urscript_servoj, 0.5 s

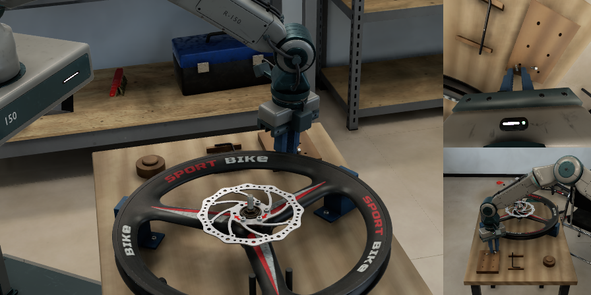R joints 10 65 33 71 -33 57 -126, 671 100 30, -8 4 -100, 45 89 0, 17. Torso joints 556. Camera 1099 -1018 745, -39 77 -50, 90 42 -5
servoj([0.1661, 1.1423, 0.5738, 1.2457, -0.5689, 0.9884, -2.2047])
rq_move(216)
set_torso([0.556])

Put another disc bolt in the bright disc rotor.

servoj([0.1660, 1.1429, 0.5740, 1.2441, -0.5677, 0.9895, -2.2041])
rq_move(255)
